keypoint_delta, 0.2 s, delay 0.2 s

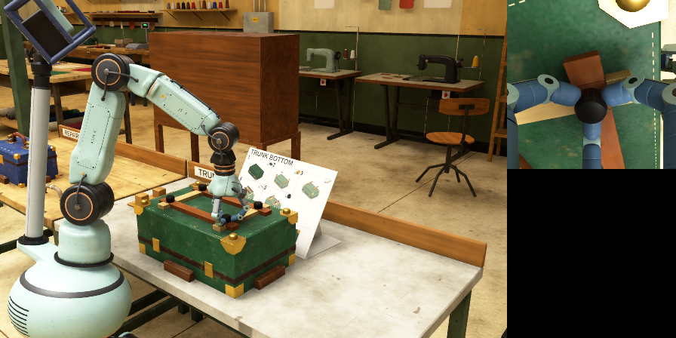R -85 590 1334, 0 100 0, -100 0 -7, 21, tips 0 -19 131, 16 9 131, -16 9 132. Base. Camera 774, 0 31 95, 100 1 0

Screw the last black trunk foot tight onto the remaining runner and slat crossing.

R501499500486500496513500503t500500500i498499499m501499499 B500500500
